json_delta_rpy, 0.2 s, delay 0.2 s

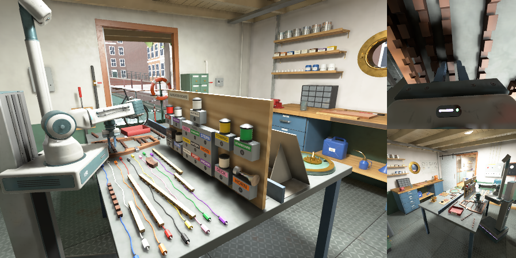R 87 518 882, 0 0 -100, 89 46 0, 25. Base. Camera 590 -873 1348, 6 97 -25, 100 -7 -2

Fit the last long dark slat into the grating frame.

{"arm": {"position": {"x": 0.1, "y": 0.4, "z": 37.9}, "grip": 0.21}}
